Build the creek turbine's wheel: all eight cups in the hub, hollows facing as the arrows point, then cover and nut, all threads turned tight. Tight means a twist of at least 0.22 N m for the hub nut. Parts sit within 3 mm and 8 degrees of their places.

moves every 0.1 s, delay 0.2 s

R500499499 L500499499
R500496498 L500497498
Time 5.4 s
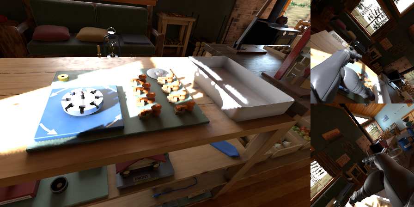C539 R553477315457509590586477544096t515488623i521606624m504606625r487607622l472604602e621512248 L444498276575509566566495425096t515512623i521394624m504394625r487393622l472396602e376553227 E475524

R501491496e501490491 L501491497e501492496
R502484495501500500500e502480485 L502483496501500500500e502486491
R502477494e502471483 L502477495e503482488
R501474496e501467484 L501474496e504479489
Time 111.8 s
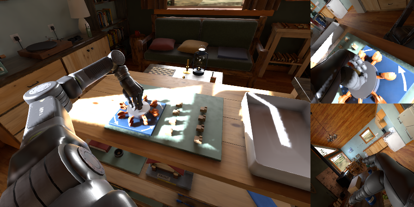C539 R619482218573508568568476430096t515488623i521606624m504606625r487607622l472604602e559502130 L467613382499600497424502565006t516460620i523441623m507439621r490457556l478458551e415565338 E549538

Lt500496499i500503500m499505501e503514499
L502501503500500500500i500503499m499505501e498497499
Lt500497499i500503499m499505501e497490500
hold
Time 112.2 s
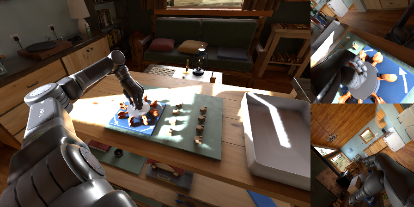C539 R620482218573509568568477430096t515488623i521606624m504606625r487607622l472604602e559501130 L467612381499600497425501566000t516456620i523445623m506443622r490457556l478458551e414566337 E549538

hold
Li499502500
hold
L502502506500498500500
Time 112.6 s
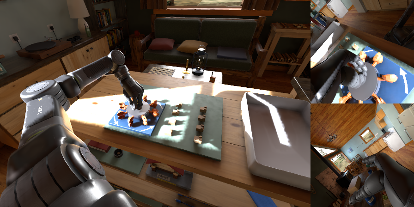C539 R620482218573509568568477430096t515488623i521606624m504606625r487607622l472604602e559501130 L467612381499600496425502566000t516456620i523445623m506443622r490457556l478458551e414565337 E549538

L502502506500497500500t500499500i500501499r499499499l500500499e500505499
Lt500508503i501497501m500499502r499499498l500499498e501509499
L502502506500496501500t499511504i501495502m500498503r500499499l500500499e500509498
R502500503 L504504508500490501500t499513503i501492502m500494503r500501502l500501501e496503496
L506505509500483500500t499514502i501489501m500489503r500502506l501502504e492500494
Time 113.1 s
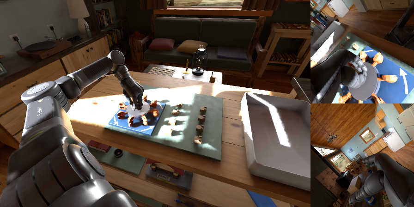C539 R620482218573509568568477430096t515488623i521606624m504606625r487607622l472604602e559501130 L467612381499600496423501564004t516461622i523443624m507442623r490456555l478457550e414567337 E549538

L506505510501479500500t500513501i500487500m500486503r500502507l501503506e489506490
L506504510501477500500t500510501m500486503r500502508
L505504509500475500500m499489503l500501503
L502503507500475501500m498491503r500501503l500500502
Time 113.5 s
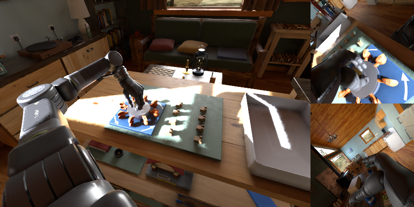C539 R620482218573509568568477430096t515488623i521606624m504606625r487607622l472604602e559501130 L468612383500600497411501546028t515475624i524431625m508434623r490459561l478460554e411569334 E549538

L501502505500472501500m498493503r500500502
L504496504501460501500m497498501l501500502
L506493504501450502500m498501500
L508493505501447502500m500504499l500500502
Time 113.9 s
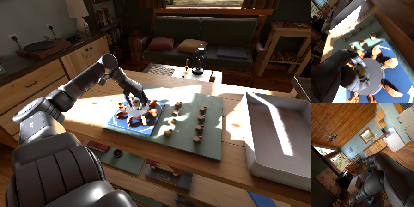C540 R620482218573509568568476430096t515488623i521606624m504606625r487607622l472604602e558502128 L469613384500600497400500498039t515479625i523427625m506422626r490460566l478461557e406580324 E549538

L508494505501447501500m501505499l500500502
L506497504501447501500
L504498502501447500500
L504499500500447500500
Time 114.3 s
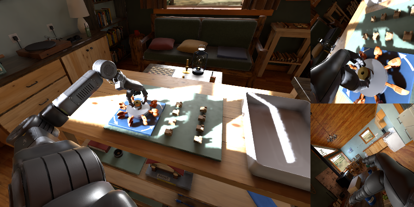C540 R620482218573509568568477430096t515488623i521606624m504606625r487607622l472604602e559502129 L471611386500600498424499435038t515480625i523427625m506426626r490460566l478461559e402586318 E549538

L503500500500447500500t502496499e505483516
L503500501500448501500
L503499500500449500500t501496499
L502499501500456500500
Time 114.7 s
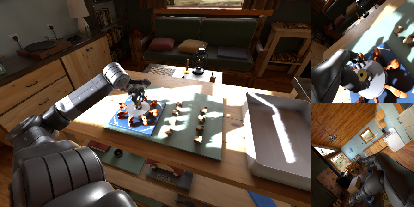C540 R620482218573509568568477430096t515488623i521606624m504606625r487607622l472604602e558502129 L472611386501600499500499400038t515480624i523427625m506427626r490460566l478461560e405580324 E549538

L500499501500466501500t500499500e516432528
L498498501499472501500t500501501e519416523
L499498500499474500500
L502499500500479500500t500501500
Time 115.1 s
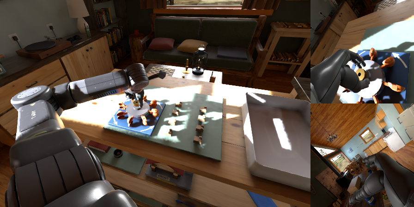C540 R620482218573509568568477430096t515488623i521606624m504606625r487607622l472604602e558502128 L472611386501600500547500412035t515477624i523427625m506427626r490460566l478461560e412553335 E549538

L503499500500489500500
hold
hold
L500499500500500500500
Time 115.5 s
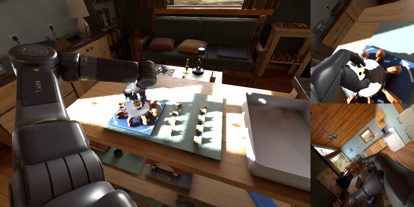C540 R620482218573509568568477430096t515488623i521606624m504606625r487607622l472604602e558502128 L472610386501600500567500426036t515478624i523427625m506427626r490460566l478461560e419539339 E549538

Lt500504500i500497500m500497500
L499498498
L498497497t500503500
L497497496
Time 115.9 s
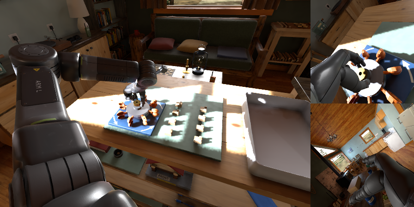C540 R620482218573509568568477430096t515488623i521606624m504606625r487607622l472604602e558502128 L472610386501600500567500426039t515480624i523426625m506426626r490460566l478461560e418540338 E549538

L497497497
hold
hold
hold
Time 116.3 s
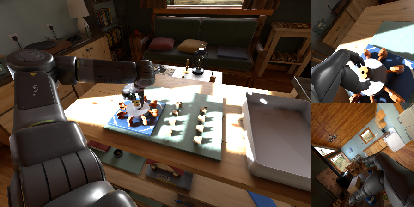C540 R620482218573509568568477430096t515488623i521606624m504606625r487607622l472604602e558502128 L470609384501600500567499426043t515482624i523424625m506424626r490460566l478461560e415543337 E549538

hold
hold
L500500500
hold
hold
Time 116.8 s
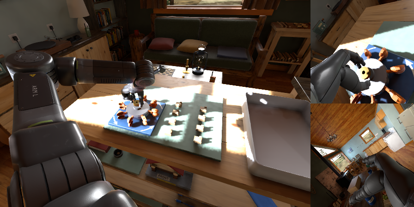C540 R620482218573509568568477430096t515488623i521606624m504606625r487607622l472604602e558502128 L470609384501600500567500426043t515482624i523424625m506424626r490460566l478461560e415544337 E549538

L501499500
hold
L501499500500501500500t500497500i500501500m500503499
L501499500500507500500t500495500i500504500m500505499
L501499500500515500500t500495500m500505500e482553490
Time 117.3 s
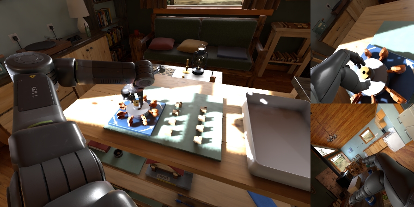C540 R620482218573509568568477430096t515488623i521606624m504606625r487607622l472604602e558502128 L470609384501600500567499426042t515482624i523424625m506425625r490460566l478461560e415545337 E549538

L502500499500523500500t500496500i500504500m500504500e481578482
L501501500500529500500t500496500i500504500m500504500
L500501500500532500500i500499500m500505500
L500500500500538500500t499500500m500499500
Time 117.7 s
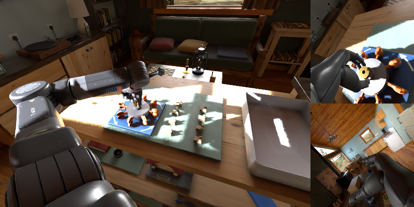C540 R620482218573509568568476430096t515488623i521606624m504606625r487607622l472604602e558502128 L470609384501600499535499406031t515476624i524429625m506431625r490460566l478461560e408571330 E549538

L500499500500547500500t500496499i500502500m500501500l501500499
L500500500501553501500t501491498i500505499m500503498r500500497l501500497e487525471
L500500500501553500500t501487497i499508499m500507498
L501500500501554500500r500500497
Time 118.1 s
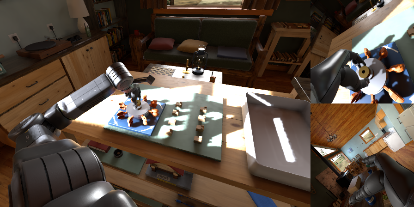C540 R620482218573509568568477430096t515488623i521606624m504606625r487607622l472604602e558502128 L470609384501600498476499403029t515474624i524428625m506431625r490460565l479461559e403586318 E549538

L501499500500555500500i499509498m500507498r500500497l500500498
L502500499500555500500l501500498
L502500499500554500500i499510498r500500497l501500498
L502499498500556500500r500500497l500499498
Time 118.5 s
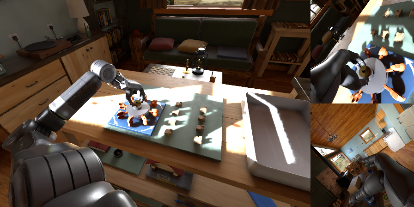C540 R620482218573509568568476430096t515488623i521606624m504606625r487607622l472604602e558502128 L469609385500600499415500448027t515472624i524428625m506431625r490460562l479461556e402585318 E549538

L502500498499556501500l500500498
L502500498499552501500e515442533
L499499497499546501500t504489497i500507498r500499498l500499498
L498499498499542501500e529417529
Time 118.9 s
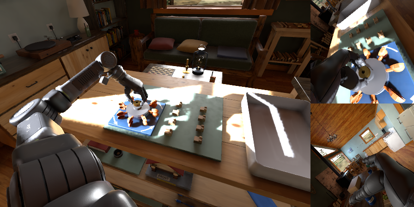C540 R620482218573509568568476430096t515488623i521606624m504606625r487607622l472604602e558502128 L470610385500600500405500532027t513473624i523430625m505432625r490460559l479460553e408569330 E549538

L497498499500542501500
L500499499500546501500t503491498i499508499m501509497r500499499l500499499
L500499499499549501500l500499499
L500499498499551501500r499499499
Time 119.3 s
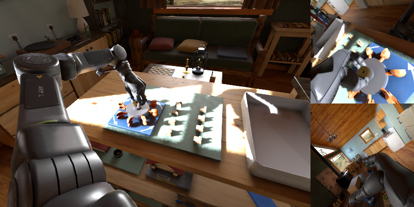C540 R620482218573509568568477430096t515488623i521606624m504606625r487607622l472604602e558502128 L470609385500600501436499576027t515472623i524429625m505430625r490459557l478459552e423541341 E549538

L499499498499554502500r499499499
L499499498500555502500
L499499499500547502500e526490505
L498499499499531502500
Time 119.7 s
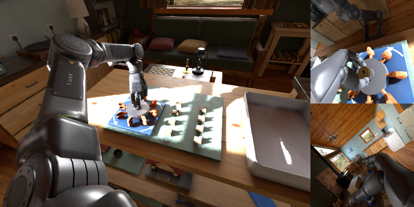C540 R620482218573509568568477430096t515488623i521606624m504606625r487607622l472604602e558502128 L470610385501600501507499600027t515473624i524430625m506431625r490458556l478458551e440537347 E549538

L498499499500520502500i499505499m500506498r500499499
L498499499500517502500t502488497m500506498
L498499500500516501500i499505499
L499500499499516501500e498504500
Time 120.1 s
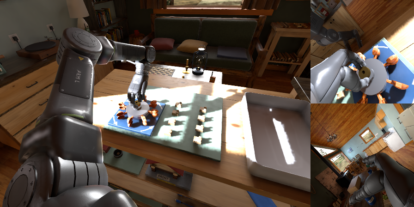C540 R620483218573509568568477430096t515488623i521606624m504606625r487607622l472604602e558502128 L470610385500600501546499589028t515474624i524430625m506432625r490457556l478458551e444534348 E549538

L499500499500516501500e489517502
L498499500500511501500e486518500
hold
hold
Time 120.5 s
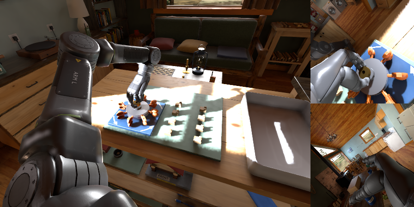C540 R620482218573509568568477430096t515488623i521606624m504606625r487607622l472604602e558502128 L470610385501600501562499579028t515474624i523430625m506432625r490457556l478458551e441539348 E549538

hold
L500499500500500500500
hold
L500499500
hold
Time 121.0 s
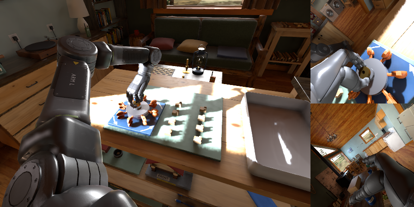C540 R620482218573509568568477430096t515488623i521606624m504606625r487607622l472604602e558502128 L471610385502600501562499578028t515474624i523430625m506432625r490457556l478458551e441539348 E549538

L500499500500500500500
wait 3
L499499500500491502500t501490498i500504499m500504499
L497499500500481503500t500496499i500502499m500502499e504496500
L497499500500467502500t501500500i500499500m500499500e502494499
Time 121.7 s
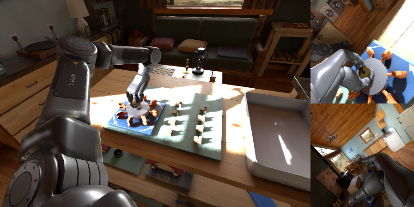C540 R620482218573509568568477430096t515488623i521606624m504606625r487607622l472604602e558502128 L470610385501600501555499583028t514474624i524431625m506432625r490457556l478458551e441539348 E549538

L497499500500455500500t502501500i500498500
L498500500500448500500t503501500i500497501m500498500
L498500499500447500500t502501500i500498500
L499499500500448500500m500499500
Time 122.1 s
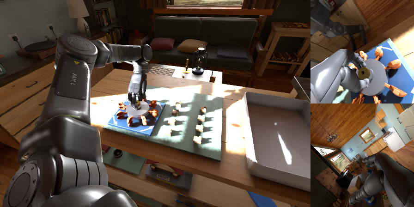C540 R620482218573509568568477430096t515488623i521606624m504606625r487607622l472604602e558502128 L469610385499600501493499600032t515476624i524429625m506429625r490457556l478458551e438539347 E549538

L500499499500448499500t500501500
L500499499500448499500
L500499499500448500500m500502499
L501500499500449500500m500503499
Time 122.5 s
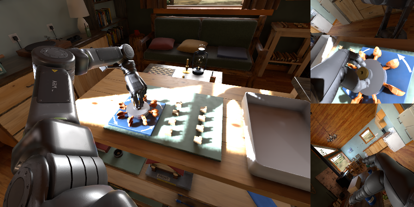C540 R620482218573509568568477430096t515488623i521606624m504606625r487607622l472604602e558502128 L469610385499600500432499574035t515477624i524428625m506427626r490457556l478458551e420546341 E549538

L502500500500449500500
L501500501500448500500m499505498
L500499500500448500500m499505498
L500499499500447500500m500505498e482530469
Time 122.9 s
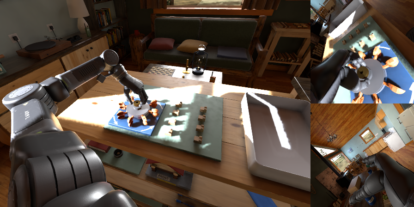C540 R620482218573509568568477430096t515488623i521606624m504606625r487607622l472604602e558502128 L469610385499600499400499507035t515477624i524428625m506427625r490457556l478458551e404570327 E549538

L500499499500448501500m500505499
L500499499500448501500i499501500
L501500500500450500500i499502500m500506499
L501500500499451500500
